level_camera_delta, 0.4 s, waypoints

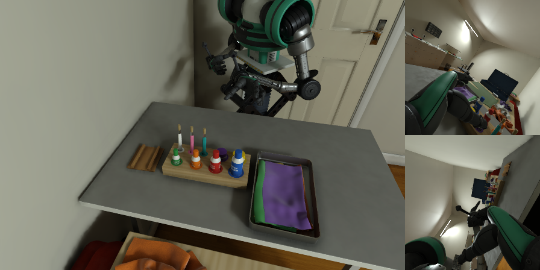R 125 433 1129, 70 -48 -53, -54 13 -83, 96, tips 15 -12 123, 21 101 126, 4 106 126, -13 107 122, -27 102 103. L 141 437 777, -47 20 -86, -80 31 51, 96, tips 15 12 123, 21 -106 124, 4 -106 125, -13 -107 121, -28 -104 103. Base. Camera 630, 1 61 79, 100 -1 0

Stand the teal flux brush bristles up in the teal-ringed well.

R496501498500500500500t500500500i500504499m500500500r500500500l500502499 L496501498500500499500t500500500i500501500m500500500r500500500l500499499 B497500500
